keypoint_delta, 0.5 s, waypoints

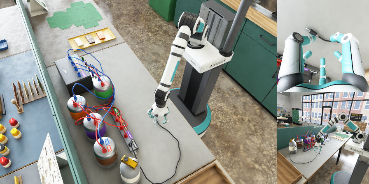R 130 1200 757, 0 100 0, 11 0 -99, 74, tips 0 -45 147, 43 -14 147, 27 37 146, -26 36 147, -43 -14 147. Base. Camera 1285, 0 78 63, 100 0 0

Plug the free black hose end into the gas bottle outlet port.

R503531512499501487501500509t500507500i493502500m496494500r505494500l507503500 B500500500
